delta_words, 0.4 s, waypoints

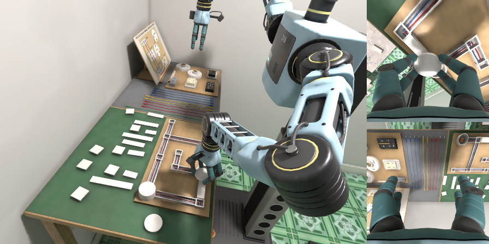R 100 297 976, 0 100 0, -15 0 -99, 112, tips 19 -66 131, 19 66 131, -19 66 131, -19 -66 131. L 131 582 464, 0 100 -1, -63 0 77, 39, tips 19 27 130, 19 -28 131, -19 -28 131, -19 27 130. Base. Camera 658, 6 62 79, 99 -10 0

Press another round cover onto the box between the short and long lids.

R left 1 tipaway 0 L right 12 down 7 away 42 cw 4 close 15t500491498i500514497m500516496r500486497 B500500500
